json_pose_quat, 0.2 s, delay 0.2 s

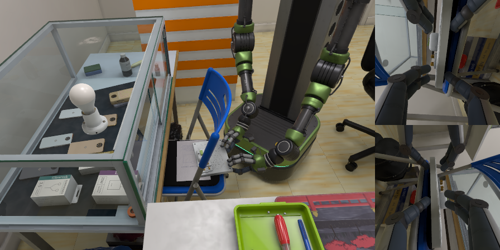R 509 19 453, 99 11 0, 0 0 100, 27, tips 0 -22 145, 12 21 146, -12 21 146. L 565 95 452, 73 -68 0, 0 1 -100, 26, tips 0 22 146, 12 -21 147, -12 -21 147. Camera 1120 434 1303, -50 -53 -69, -69 72 -6
{"right": {"position": [0.509, 0.019, 0.453], "rotation": [0.473, 0.470, 0.526, 0.527], "gripper": 0.027, "thumb": [0.000, -0.022, 0.145], "index": [0.012, 0.021, 0.146], "middle": [-0.012, 0.021, 0.146]}, "left": {"position": [0.565, 0.095, 0.452], "rotation": [0.284, -0.283, 0.650, -0.646], "gripper": 0.026, "thumb": [0.000, 0.022, 0.146], "index": [0.012, -0.021, 0.147], "middle": [-0.012, -0.021, 0.147]}}

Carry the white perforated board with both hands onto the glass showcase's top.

{"right": {"position": [0.510, 0.019, 0.453], "rotation": [0.474, 0.470, 0.526, 0.527], "gripper": 0.013, "thumb": [0.000, -0.014, 0.145], "index": [0.012, 0.015, 0.146], "middle": [-0.012, 0.015, 0.146]}, "left": {"gripper": 0.009, "thumb": [0.000, 0.013, 0.146], "index": [0.012, -0.011, 0.147], "middle": [-0.012, -0.011, 0.147]}}
